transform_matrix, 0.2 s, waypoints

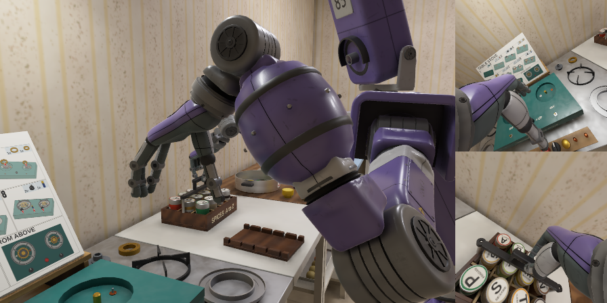R 660 -211 983, 2 -1 -100, 99 -10 2, 3, tips 15 34 124, 16 58 125, 7 45 63, -10 43 56. L 370 442 1147, 0 0 -100, -100 0 0, 96, tips 15 12 123, 21 -106 124, 4 -106 125, -13 -107 122. Base. Camera 124 882 1292, 36 -92 -17, -93 -36 -1
right matrix: 0.103 0.995 0.017 0.660 0.995 -0.103 -0.011 -0.211 -0.009 0.018 -1.000 0.983; gripper: 0.003; thumb: 0.015 0.034 0.124; index: 0.016 0.058 0.125; middle: 0.007 0.045 0.063; ring: -0.010 0.043 0.056
left matrix: 0.000 -1.000 0.003 0.370 -1.000 0.000 0.000 0.442 0.000 -0.003 -1.000 1.147; gripper: 0.096; thumb: 0.015 0.012 0.123; index: 0.021 -0.106 0.124; middle: 0.004 -0.106 0.125; ring: -0.013 -0.107 0.122
base: 0.000 0.000 0.000

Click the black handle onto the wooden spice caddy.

right matrix: 0.103 0.994 0.017 0.660 0.995 -0.103 -0.011 -0.212 -0.009 0.018 -1.000 0.986; gripper: 0.004; thumb: 0.015 0.032 0.124; index: 0.016 0.059 0.125; ring: -0.010 0.043 0.057
left matrix: 0.000 -1.000 0.003 0.370 -1.000 0.000 0.000 0.443 0.000 -0.003 -1.000 1.146
